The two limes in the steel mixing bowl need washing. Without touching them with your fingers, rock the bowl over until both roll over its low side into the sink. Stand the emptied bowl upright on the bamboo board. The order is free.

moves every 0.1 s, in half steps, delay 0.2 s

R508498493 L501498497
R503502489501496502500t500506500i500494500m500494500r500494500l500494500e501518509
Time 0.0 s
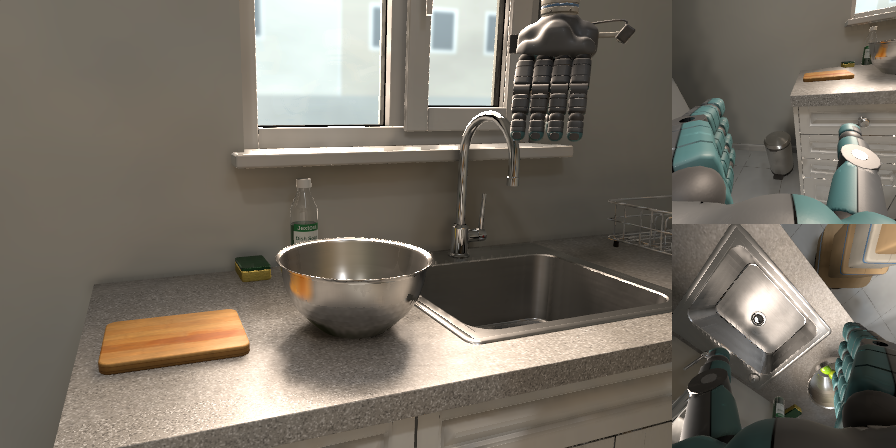C512 R594508487501600499458500409157t500404681i543593684m514593684r486593684l457593684e666457450 L449587323449506586586510551157t500597680i543407683m514407683r486407683l457407683e559573236

R493506481504490502500t500511500i500489500m500489500r500489500l500489500e502522511
R484514472504482502500t500511500i500489500m500489500r500489500l500489500e501506502 L502496499
R480520465505476501500t500510499i500489500m500489500r500489500l500489500
R474524462507470505500t500509499i500489500m500489500r500489500l500489500e501516509
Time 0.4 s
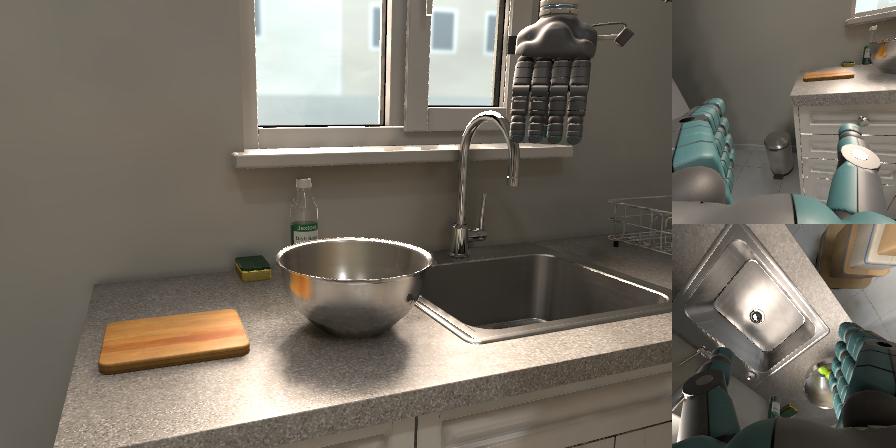C512 R592509485500600501463500407149t500411682i543585684m514585684r486585684l457585684e666459451 L449587323449507586586510551157t500597680i543407683m514407683r486407683l457407683e559573236

R471526461508466507500t500510499i500489499m500489499r500489499l500489499e501516509
R470528464506464506500t500510499i500490499m500490499r500490499l500490499e496546516
R469526467506464506500t500510500i500489500m500489500r500489500l500489500
R466526469507464508500t500511500i500488500m500488500r500488500l500488500
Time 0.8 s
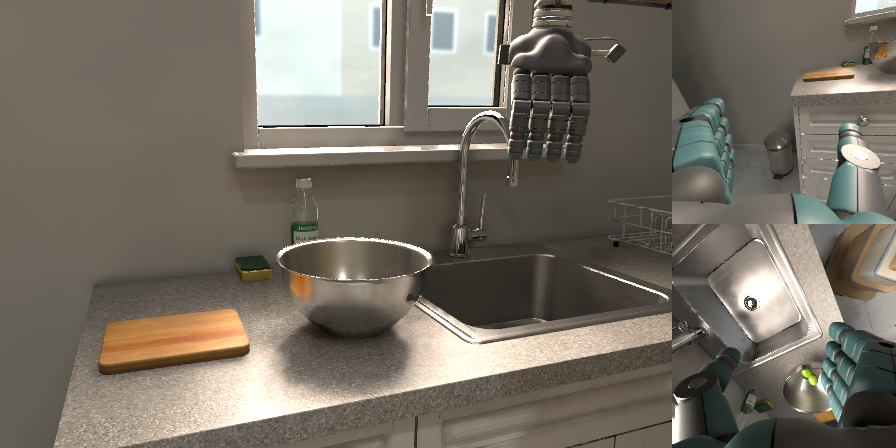C512 R585515478496600506485505401124t500422681i543572684m514572684r486572684l457572684e666460452 L449587323449507586586510551157t500597680i543407683m514407683r486407683l457407683e559573236

R465526472508464507500t500511500i500488500m500488500r500488500l500488500
R465524472507464505500t500511500i500488500m500488500r500488500l500488500
R463522475507464505500t500511500i500488500m500488500r500488500l500488500
R463522480508464507500t500511500i500490500m500490500r500490500l500490500
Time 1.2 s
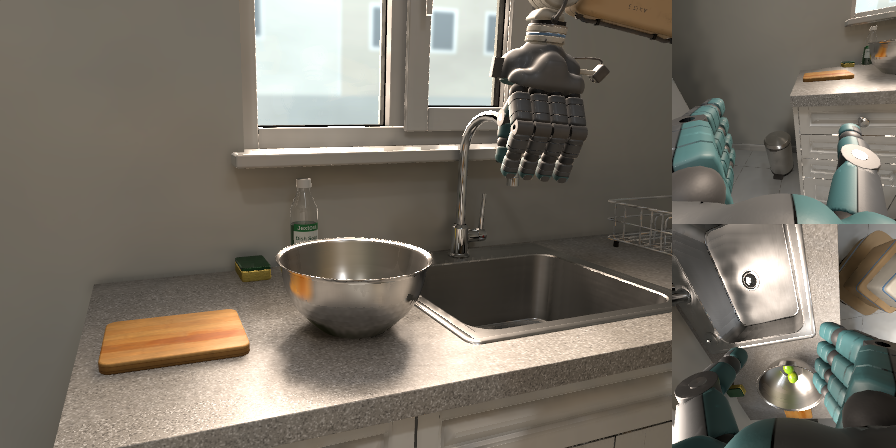C512 R576522472490599509513510401100t500433681i543558684m514558684r486558684l457558684e663475457 L450587324449507586586510551157t500597680i543407683m514407683r486407683l457407683e559573236

R464522482508464507500t500511500i500495500m500495500r500495500l500495500
R465522483506464506500t500505500i500499500m500499500r500499500l500499500
R464522486506464506500t500504500i500497500m500497500r500497500l500497500
R465520488508464507500t500501500i500499500m500499500r500499500l500499500
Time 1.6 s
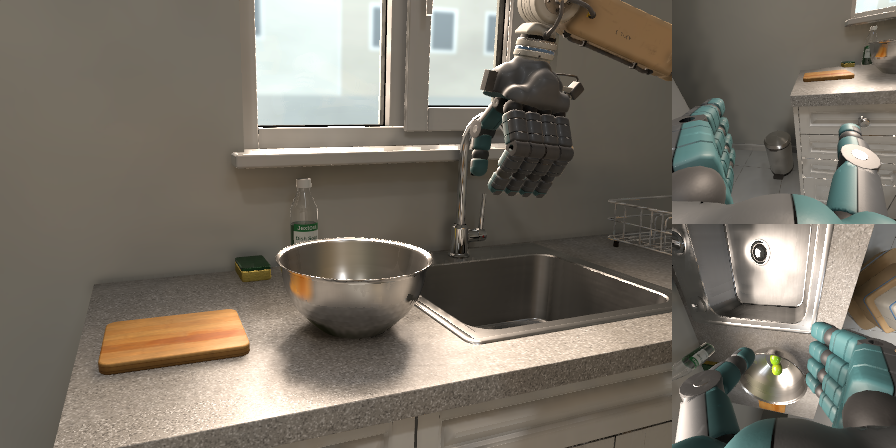C512 R567527468483598510539516409079t500444681i543548684m514548684r486548684l457548684e657489461 L449587323449507586586510551157t500597680i543407683m514407683r486407683l457407683e559573236

R466518489508464507500t500505500i500498500m500498500r500498500l500498500
R466516489508462507500
R467516491508462507500
R468516493507464505500t500506500i500497500m500497500r500497500l500497500
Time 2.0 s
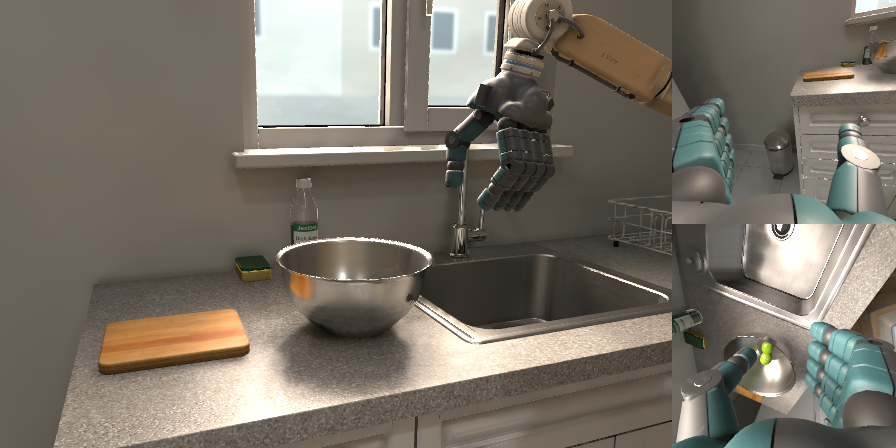C512 R559532466475596510562523425075t500446681i543547684m514547684r486547684l457547684e651500462 L450587323449507586586510551157t500597680i543407683m514407683r486407683l457407683e559573236

R470516496507464505500t500501500i500499500m500499500r500499500l500499500
R470514496508464507500t500501500i500501500m500501500r500501500l500501500 L501498497
R473514497508464507500i500501500m500501500r500501500l500501500
R475512496508464507500
